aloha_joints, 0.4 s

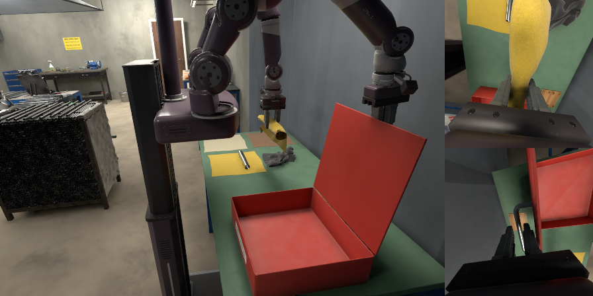R joints 12 26 26 81 2 42 -105, 512 -282 387, 10 1 -100, -100 -1 -10, 22. L joints -16 26 22 124 -1 7 -74, 331 112 286, -1 0 -100, 100 -2 -1, 33. Torso joints 980. Base. Camera 3 -874 631, 10 91 -40, 99 -13 -4
[-0.276, 0.460, 0.389, 2.169, -0.013, 0.130, -1.297, 0.35, 0.217, 0.448, 0.453, 1.412, 0.043, 0.735, -1.826, 0.23, 0.980, 0.000, 0.000, 0.000]

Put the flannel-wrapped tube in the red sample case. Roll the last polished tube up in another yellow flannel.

[-0.276, 0.459, 0.388, 2.170, -0.012, 0.131, -1.297, 0.25, 0.223, 0.355, 0.413, 1.440, 0.049, 0.817, -1.828, 0.23, 0.980, 0.000, 0.000, 0.000]
